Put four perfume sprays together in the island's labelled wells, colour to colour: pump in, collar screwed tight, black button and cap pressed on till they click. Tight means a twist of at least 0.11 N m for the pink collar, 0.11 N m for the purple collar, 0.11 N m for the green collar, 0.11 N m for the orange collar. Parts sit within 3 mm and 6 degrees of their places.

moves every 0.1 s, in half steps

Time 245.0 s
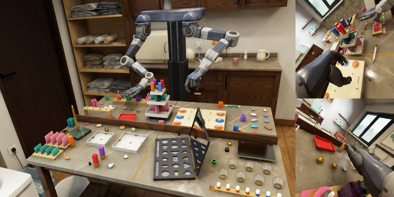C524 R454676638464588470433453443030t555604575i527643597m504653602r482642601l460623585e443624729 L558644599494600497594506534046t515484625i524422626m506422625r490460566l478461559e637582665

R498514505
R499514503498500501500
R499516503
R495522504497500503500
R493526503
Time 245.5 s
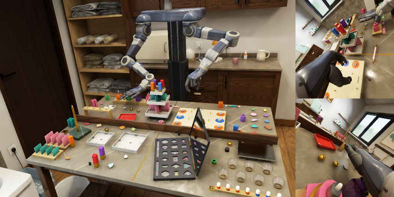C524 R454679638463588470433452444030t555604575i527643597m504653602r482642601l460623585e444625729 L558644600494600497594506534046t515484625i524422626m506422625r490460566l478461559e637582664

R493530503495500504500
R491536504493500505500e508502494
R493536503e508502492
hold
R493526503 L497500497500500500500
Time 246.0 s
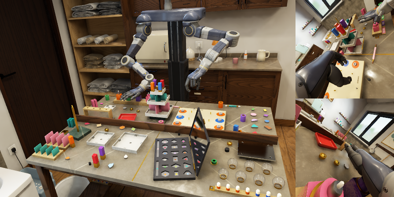C524 R454680638464589470433453443030t555604575i527643597m504653602r482642601l460623585e444624728 L558644600494600497594506534046t515484625i524422626m506422625r490460566l478461559e637582664

R494512502495500504500
R496494500495502504500
R497474499493502505500
R501460502495500504500 L500496504
R501454506
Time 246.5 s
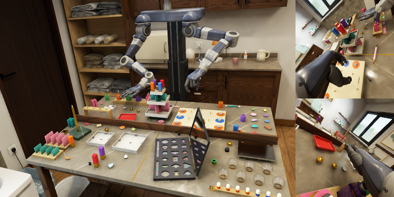C524 R454674638464589471432454443030t555604575i527643597m504653602r482642601l460623585e443624729 L558644599494600497594506534046t515484625i524422626m506422625r490460566l478461559e637583664

R500464504496500502500
hold
hold
hold
hold
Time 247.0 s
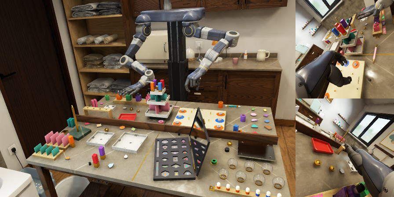C524 R454671638464588470432453444030t555604575i527643597m504653602r482642601l460623585e442624729 L558644599494600497594506534046t515484625i524422626m506422625r490460566l478461559e637583665

R500472504e490490496 L518504492500494500500
R500442504e482484494 L542510480500484500500
R499416503e479482492 L563516469500476500500
R499400503e479478487 L577522461500472500500e507508517
R501390502e480474483 L583524454500470500500e504508514
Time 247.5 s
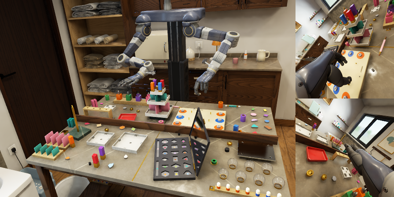C524 R454651638464588470432453444030t555604575i527643597m504653602r482642601l460623585e438620728 L573648591495600497586506551046t515484625i524422626m506422625r490460566l478461559e638584668

R501390502e484472477 L584522453499470498500e502508510
R499390503e484470472 L584522453499470498500e500510504
R497390503e486464467 L584522453500468500500e498510501
R499390503e488460462 L585524455500468500500
R499390503e490458461 L585524455499468498500
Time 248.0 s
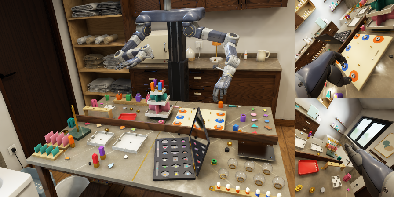C524 R454621638464588470432453444030t555604575i527643597m504653602r482642601l460623585e433611720 L597655578496600496567506574046t515484625i524422626m506422625r490460566l478461559e638587670

R496400506500496500500e487460471 L584522453501468497500
R489414511500492500500e481464486 L583522454501470497500
R481436517500484500500 L583522454499470498500
R473456523500478500500 L581522455500468500500
R464474528500472500500 L576526459500470500500
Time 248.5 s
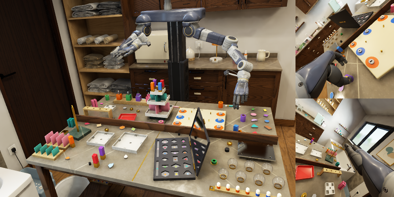C524 R449602641468588465441453434030t555604575i527643597m504653602r482642601l460623585e427603720 L620662564497600496542504590046t515484625i524422626m506422625r490460566l478461559e634590664

R459486532500466500500 L564530466499476498500
R457494536500464500500e465512611 L538540482499486498500
R457496536499464498500e472508618 L513544495
R457498536499462498500 L501528502
R457500536500462500500 L499506503
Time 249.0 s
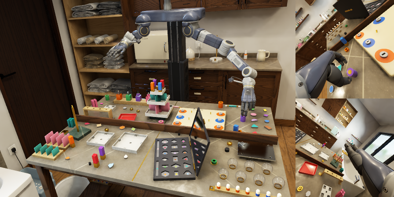C524 R438601649482589457467454418030t555604575i527643597m504653602r482642601l460623585e419605750 L627671560498600496534504594046t515484625i524422626m506422626r490460566l478461559e627596658

R457500536498462501500
R455500537499462498500 L499498503
R454500535499462498500e495462591
R456502534499462498500
R459508531499466498500
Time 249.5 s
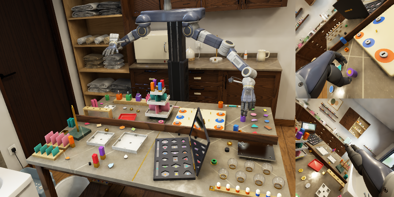C524 R428602657497588454495453412030t555604575i527643597m504653602r482642601l460623585e419598776 L627671560498600496535504594046t515484625i524422626m506422626r490460566l478461559e627596658

R464514528499470498500
R473526523500474500500
R479540518500478500500
R488560512500486500500e524536505
R492576508500494500500e528540505
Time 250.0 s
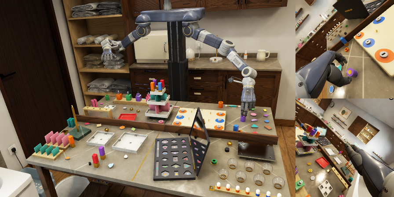C524 R421611662507588454514453413030t555604575i527643597m504653602r482642601l460623585e423603781 L627671560499600496535504594046t515484625i524422626m506422625r490460566l478461559e627596658

R498584505e532544504
R500588504e535546500
R502588504e536546498
R501588502e535544496
R499590503e536540493
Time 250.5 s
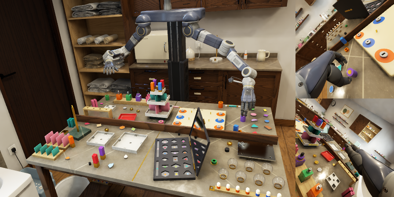C524 R421638663508588454515453413030t555604575i527643597m504653602r482642601l460623585e433615782 L627671560498600496534504594046t515484625i524422626m506422625r490460566l478461559e627596658

R499588503e535536491
R499576503e530530489
R499560503e524524490
R502534504e513512495
hold
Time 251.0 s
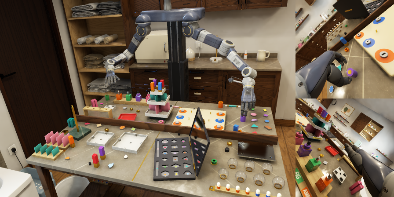C524 R421654663508588454515453413030t555604575i527643597m504653602r482642601l460623585e441623780 L627671560498600496535504594046t515484625i524422626m506422625r490460566l478461559e627596658

hold
R499498503
hold
hold
L499498503
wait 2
L499508507
L498520510t500494500i500505500m500505500
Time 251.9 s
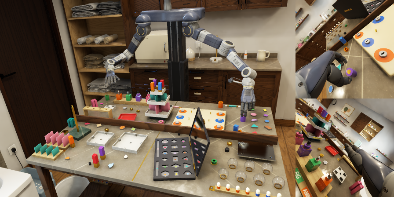C524 R421654663508588454515453413030t555604575i527643597m504653602r482643601l460623585e440622780 L626673561498600496535504594046t515484625i524422626m506423625r490460566l478461559e626597658

L499526509i500506500
Rr500503497 L500524504t500494500i500506500m500505500
L499514503t500494500i500506500m500505500
Rr500503496 Lt500495500i500506500m500505500
Lt500495500i500506500m500505500
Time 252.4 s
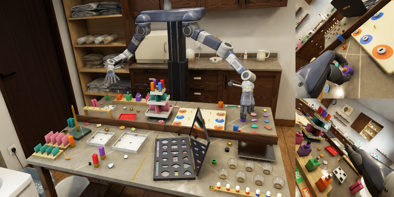C524 R421654663508588454515453413030t555604575i527643597m504653602r482645597l460623585e440622780 L626677561498600496535504594028t515475625i524432626m506431626r490460566l478461559e624599657

Rr500500499 Lt500494500i500506500m500506500
Rr500499501 Lt500499500i500502500m500506500
Rr500499501 Lt500495499i499503499m500502499
Lt501486496i499506498m500504498r500500498l501500499
Lt502477493i498510497m500507496r500500497l501500497
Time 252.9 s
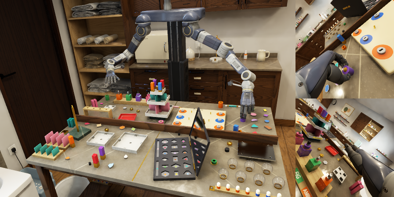C524 R421654663508588454515453413030t555604575i527643597m504653602r482645597l460623585e440622780 L626677561498600496535504594025t515474625i524435626m506434626r490460566l478461559e624599657

L499494503t503476492i498511497m499510496
L499472503i498513497m499511496r500500497e518480506
L500446504i498513496r500500497l501499498e531466513
L498422505t502478493l501499498e538454517
L491412510500502500500r500500497l500500498
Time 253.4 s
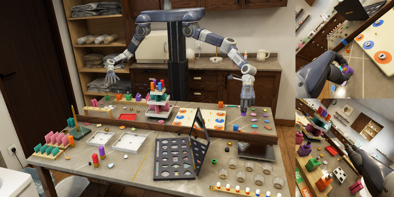C524 R421654663507588454515453413030t555604575i527643597m504653602r482645598l460623585e440622780 L626665562499600496535504594023t515472624i524435626m506434625r490460561l479460555e630593660

L476422525500510500500l500500498
L456442540500516500500r500499497l500500498
L439466556500520500500e531478541
L427482568501526502500r500499498l500499498e526488545
L420490573501528502500e521494543
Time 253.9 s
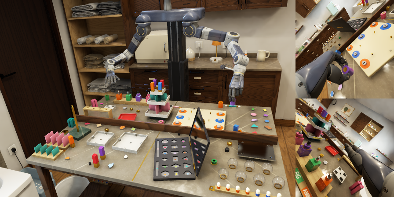C524 R421654663508588454515453413030t555604575i527643597m504653602r482645598l460623585e440622780 L611654575498600496551504586023t515472624i523435626m506434625r490459558l479460552e640585671

L420492573500528500500r500499498e516496539
L418494574500530500500e513496531
L418494574501530502500e510494524
L418492574501528502500t501478493r499499499l500499499e508492518
L418492574501528502500e505498517
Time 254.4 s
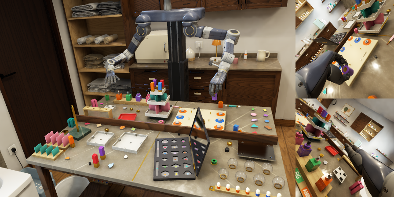C524 R421654663508588454515453413030t555604575i527643597m504653602r482645598l460623585e440622780 L589652595497600496572504569023t514472624i523435626m506434625r490458556l478459551e643583680

L418494574500530500500e505496511
L420494573500530500500e502496504
L419494571501528502500e501494497
L416492568501528502500
L415492565500530500500
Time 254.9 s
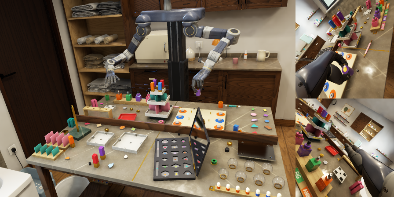C524 R421654663508588454515453413030t555604575i527643597m504653602r482645598l460623585e440623780 L566650614496600497588505547023t514472624i523435626m506434625r490457556l478458551e644582681

L413492561500530500500
L411494555500528500500e481498450
L409494552500528500500e476494438
L406494549501528502500e467502432
L405494547501528502500e458506427
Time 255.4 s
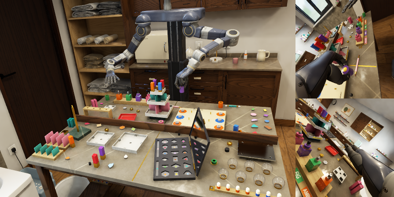C524 R421654663508588454515453413030t555604575i527643597m504653602r482645598l460623585e440622780 L541649628496600499598505521023t514472624i523435626m506434625r490457556l478458551e638581667

L402492542500528500500
L401492538500528500500
L398494537501528502500
L398494535501528502500e415512423
L399492532498528501500e406506427
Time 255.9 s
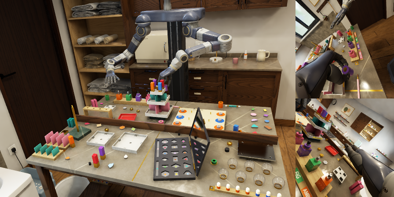C524 R421654663508588454515453413030t555604575i527643597m504653602r482645598l460623585e440622780 L513648638496600500600504494023t514472624i523435626m506434625r490457556l478458551e620584645

L399492532498530501500e401506436
L398492535501528502500e395510447
L398492535501528502500e390508456
L399494534498528501500
L399494534498528501500
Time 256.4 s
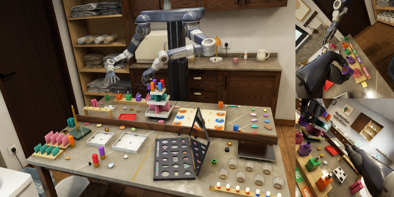C524 R421654663508588454515453413030t555604575i527643597m504653602r482645598l460623585e441622780 L485646647496600501594504467023t514472624i523435626m506434625r490457556l478458551e590586631

L399492534501528502500e383508487
L406494534501526502500e392506496
L430506525499520503500e417512505
L457516516498514501500e445514508
L483512505e476510506
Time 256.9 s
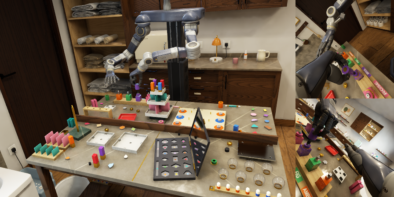C524 R420654663508588454514453413030t555604575i527643597m504653602r482645598l460623585e441622780 L465647653496600502586504450023t514472624i523435626m506434625r490457556l478458551e565588630

L499504503e494504502
Le500502500
hold
L503502501501500502500
L504518500503500501500
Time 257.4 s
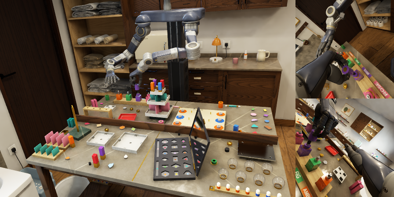C524 R421654663508588454515453413030t555604575i527643597m504653602r482645598l460623585e440623780 L465648653496600502586505450023t514472624i523435626m506434625r490457556l478458550e565589630

L504536500
L504538500502500499500
L505530502502500499500
L504524500e495508504
L503520501
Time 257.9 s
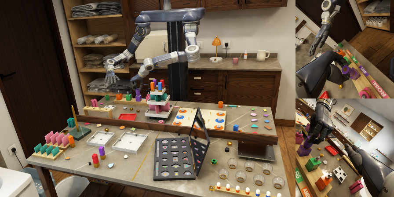C524 R421654663508588454515453413030t555604575i527643597m504653602r482645598l460623585e440623780 L465657653496600504586505450023t514472624i523435626m506434625r490457556l478458551e565594632

L503512501
L503504501
hold
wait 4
L504498500
hold
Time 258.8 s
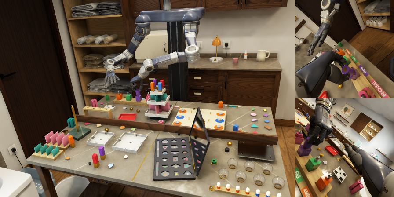C524 R421654663508588454515453413030t555604575i527643597m504653602r482645598l460623585e441622780 L465659653496600504586505450023t514472624i523435626m506434625r490457556l478458551e564595633

Lt503478493
L503500501
hold
L503500501
L503502501
L503504501t501489497i499507498m500505498
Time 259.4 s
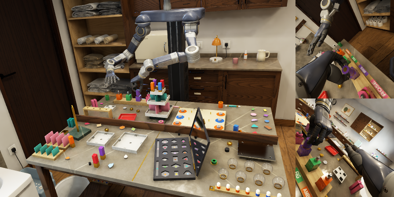C524 R421654663508588454515453413030t555604575i527643597m504653602r482645598l460623585e441622780 L465659653496600504586505450023t514472624i523435626m506434625r490457556l478458551e565595633

Lt499500500i500501500m500501500
Lt500501500i500498500m500498500
Lt500502500i500497500m500497500
Lt500503500i500496500m500496500
Lt501507500i500492500m500492500r500501502l500501501
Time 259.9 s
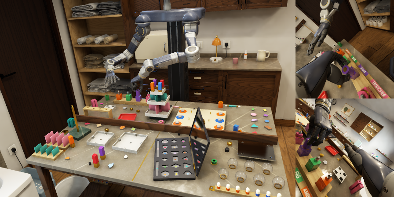C524 R421654663508588454515453413030t555604575i527643597m504653602r482645598l460623585e441622780 L465659653496600504586505450030t514476625i524431626m506430625r490457556l478458551e565596633

Lt501507500r500502506l501502505
Lm500496500r500501505l500501504
Lm501499500r500501503l501502504
Lr500501505l501501504
L503490501l501501504
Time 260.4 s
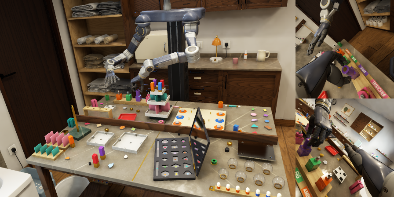C524 R421654663508588454515453413030t555604575i527643597m504653602r482645598l460623585e441622780 L465659653496600504586505450042t515482625i524425626m506425625r490460562l478461556e565596633

L502474499r500500504
L501470497l500500502
hold
Lr500500501
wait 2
Lt500494500i500506500m500505500
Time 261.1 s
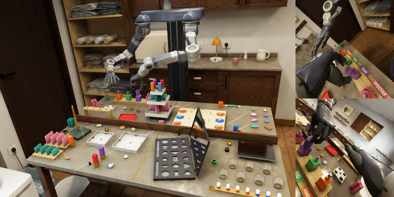C524 R421654663508588454515453413030t555604575i527643597m504653602r482645598l460623585e441622780 L465655652496600504586505450043t515482625i524425626m507425625r490460566l478461560e565594632

hold
Lt500494500i500506500m500505500
Lt500495500i500507500m500505500
Lt500495500i500507500m500505500
Lt500495500i500507500m500505500
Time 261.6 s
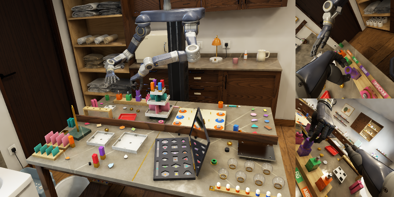C524 R421654663508588454515453413030t555604575i527643597m504653602r482645598l460623585e441622780 L465655652496600504586505450026t515474625i524435626m507432626r490460566l478461560e565594632

Lt500495500i500507500m500506500
Lt500495500i500507500m500506500
Lt500495500i500507500m500506500
Lt500495500i500507500m500506500
Lt500494500i500507500m500506500
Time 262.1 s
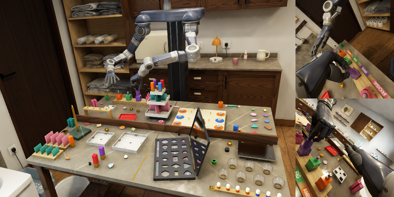C524 R421654663508588454515453413030t555604575i527643597m504653602r482645598l460623585e441622780 L465655652496600504586505450009t515467625i524445626m507441626r490460566l478461560e565594632

Lt500494500m500506500
Lt500494500m500506500
Lt500494499m500505499
L503502501t500496499i500500499m500502499
L503508501t501492497i499502499m499503498r500500498l501500499
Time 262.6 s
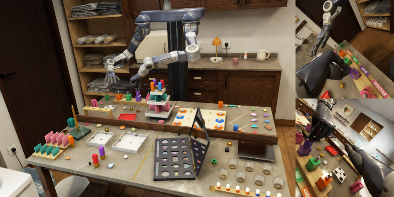C524 R421654663508588454515453413030t555604575i527643597m504653602r482645598l460623585e441622780 L465655652496600504586505450000t515460625i524451625m507449625r490460566l478461560e565594632

L503514503r500500497l501500497
L504524505t501488496i499503498m499505498
L502532506t502484494i499505497m500506497r500500497l501500497
L502540506m500506497r500500497l501500497
L502544506e494514507
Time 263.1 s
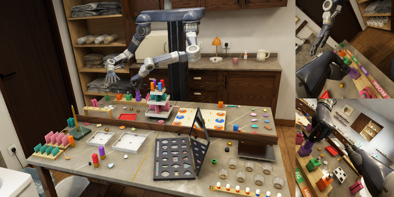C524 R421653663507588454515453413030t555604575i527643597m504653602r482645598l460623585e441622779 L466656652495600503587506451000t514458623i523453624m506450624r490460562l479461556e565595633

Lt502486495i499503498r500500497l500500498e494514507
L501536506t502487495i499503498m499505497r500499497l500500498
L500524504i499503498l500499498
L499510503t501488495i499503498m499504498r500499498l500499498
L499498503i499502498r500499498
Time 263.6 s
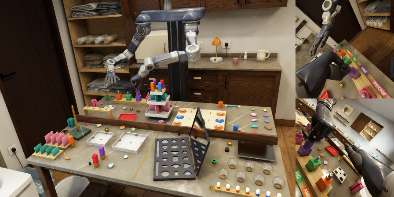C524 R421654663508588454515453413030t555604575i527643597m504653602r482645598l460623585e440622779 L466656652497600503587505450000t514458623i524453624m505451624r490459558l479460553e564594632

L501492502t501491496i501499500m500501499r500499499
L501492502t500505499i503487502m500490501r500500502l500500503
Lt500521501i503477503m500477502r500501507l500499505
Lt499526501i502477500m500477501r500501506l500501506
Li500479500m500482501
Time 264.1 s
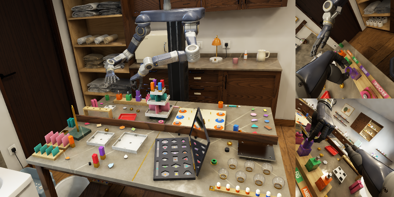C524 R421654663508588454514453413030t555604575i527643597m504653602r482645598l460623585e441622780 L465655653496600504586505450025t514473624i526434627m505432626r490460563l478460556e565594632

Lt500510500i498489499r500500502l501501503
Lr500500502l500500502
Li499499499r500500502
Lt501499500m501500499
Li500501500
L503504501t501499501i499501500m501501500
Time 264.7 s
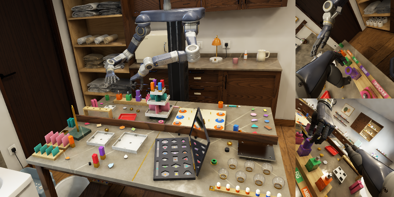C524 R421654663508588454515453413030t555604575i527643597m504653602r482645598l460623585e441622780 L465655652496600504586505450044t514483624i525424625m506424625r490460566l478461560e565594632

L501512502m500501500
L501518502t501496501i499506500m500505500
L501520502t501495500m500505500
L502516504t501495500i500506500m500505500
Lt500495500i500506500m500505500
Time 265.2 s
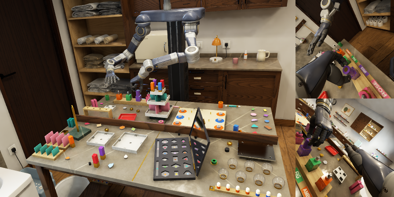C524 R421654663508588454515453413030t555604575i527643597m504653602r482645598l460623585e441622780 L465659653496600504586505450034t515478625i523430626m506429625r490460566l478461560e564596633

Lt500495500i500506500m500505500
Lt500495500i500506500m500505500
L503496501t500499500m500505500
L503492501i500501500m500505500
L502490499t500494499i500504499m500501499e496488495
